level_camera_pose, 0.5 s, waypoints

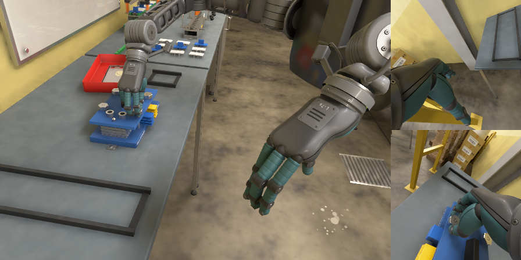R -147 448 758, 2 100 0, -21 0 -98, 22, tips 15 28 124, 24 64 126, 6 65 125, -10 40 60. L 146 304 324, 0 100 0, 85 0 53, 96, tips 15 12 123, 21 -106 124, 4 -106 125, -12 -107 122. Base. Camera 533, 3 56 83, 100 -5 0
R463612439502600500479500402022t500500500i500500500m500500500r500500500 L537576331500600500585500553096t500500500i500500500m500500500r500500500 B500500500

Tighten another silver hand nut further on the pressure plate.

R463612440502600500451501413006t504532487i497482494m500485494r500501496 L536576331 B500500501
